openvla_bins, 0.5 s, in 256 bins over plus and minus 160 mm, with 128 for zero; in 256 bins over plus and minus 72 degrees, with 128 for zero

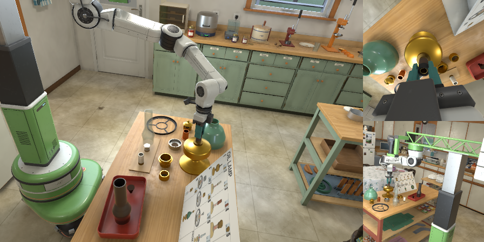R 83 57 1082, -9 82 56, -46 47 -76, 26. Base. Camera 840, 9 -82 -56

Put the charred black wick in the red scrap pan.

131 102 110 128 128 128 56 128 128 128
